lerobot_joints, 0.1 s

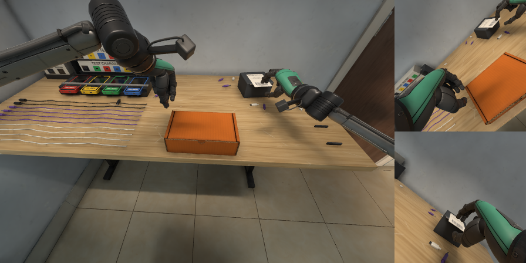R joints 61 57 -50 92 13 -15 56, 732 -266 897, 71 18 -69, 67 16 73, 33, tips 15 23 124, 23 71 125, 6 71 125, -10 40 66, -22 39 60. L joints 104 44 -77 111 64 -79 55, 564 83 951, 3 -1 -100, -98 20 -3, 18, tips 15 -31 124, 21 -64 125, 4 -64 125, -13 -64 122, -28 -67 109. Torso joints 155. Base. Head 0 31. Camera 195 0 1195, 71 0 -71, 0 -100 0
{"right_j1.pos": 60.7, "right_j2.pos": 56.7, "right_j3.pos": -49.9, "right_j4.pos": 91.7, "right_j5.pos": 12.5, "right_j6.pos": -15.1, "right_j7.pos": 56.2, "right_grip.pos": 34, "right_thumb_x.pos": 15.0, "right_thumb_y.pos": 22.9, "right_thumb_z.pos": 124.3, "right_index_x.pos": 23.5, "right_index_y.pos": 71.1, "right_index_z.pos": 125.4, "right_middle_x.pos": 6.4, "right_middle_y.pos": 70.7, "right_middle_z.pos": 125.1, "right_ring_x.pos": -9.7, "right_ring_y.pos": 40.0, "right_ring_z.pos": 66.1, "right_little_x.pos": -21.6, "right_little_y.pos": 39.3, "right_little_z.pos": 59.7, "left_j1.pos": 104.4, "left_j2.pos": 44.3, "left_j3.pos": -76.9, "left_j4.pos": 110.8, "left_j5.pos": 63.8, "left_j6.pos": -79.4, "left_j7.pos": 55.0, "left_grip.pos": 19, "left_thumb_x.pos": 14.8, "left_thumb_y.pos": -30.5, "left_thumb_z.pos": 124.1, "left_index_x.pos": 21.1, "left_index_y.pos": -63.6, "left_index_z.pos": 125.5, "left_middle_x.pos": 4.0, "left_middle_y.pos": -63.6, "left_middle_z.pos": 125.5, "left_ring_x.pos": -12.6, "left_ring_y.pos": -64.0, "left_ring_z.pos": 121.8, "left_little_x.pos": -27.7, "left_little_y.pos": -66.5, "left_little_z.pos": 109.2, "t1.pos": 154.8, "forward.pos": 0.0, "left.pos": 0.0, "turn_left.pos": 0.0, "pan.pos": 0.1, "tilt.pos": 31.0}

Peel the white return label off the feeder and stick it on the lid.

{"right_j1.pos": 45.3, "right_j2.pos": 48.3, "right_j3.pos": -32.0, "right_j4.pos": 88.6, "right_j5.pos": -4.7, "right_j6.pos": -7.1, "right_j7.pos": 59.4, "right_grip.pos": 35, "right_thumb_x.pos": 15.3, "right_thumb_y.pos": 22.9, "right_thumb_z.pos": 124.7, "right_index_x.pos": 23.5, "right_index_y.pos": 71.0, "right_index_z.pos": 125.9, "right_middle_x.pos": 6.3, "right_middle_y.pos": 71.3, "right_middle_z.pos": 125.8, "right_ring_x.pos": -9.8, "right_ring_y.pos": 40.0, "right_ring_z.pos": 66.2, "right_little_x.pos": -21.1, "right_little_y.pos": 39.3, "right_little_z.pos": 60.3, "left_j1.pos": 104.4, "left_j2.pos": 44.3, "left_j3.pos": -76.9, "left_j4.pos": 110.9, "left_j5.pos": 63.8, "left_j6.pos": -79.4, "left_j7.pos": 55.0, "left_grip.pos": 19, "left_thumb_x.pos": 14.8, "left_thumb_y.pos": -29.7, "left_thumb_z.pos": 124.1, "left_index_x.pos": 21.1, "left_index_y.pos": -63.9, "left_index_z.pos": 125.5, "left_middle_x.pos": 4.0, "left_middle_y.pos": -64.2, "left_middle_z.pos": 125.7, "left_ring_x.pos": -12.6, "left_ring_y.pos": -64.7, "left_ring_z.pos": 121.9, "left_little_x.pos": -27.6, "left_little_y.pos": -66.7, "left_little_z.pos": 109.1, "t1.pos": 154.7, "forward.pos": 0.0, "left.pos": 0.0, "turn_left.pos": 0.0, "pan.pos": 0.1, "tilt.pos": 31.0}
